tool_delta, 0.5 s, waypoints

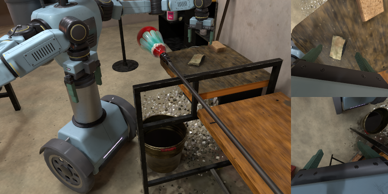R -223 431 696, 0 100 0, 50 0 87, 110. L 268 506 1263, 1 100 0, 89 -1 -46, 105. Camera 1230, -3 56 83, 100 6 0

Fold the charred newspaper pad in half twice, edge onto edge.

R500500500 L509500421500500500504
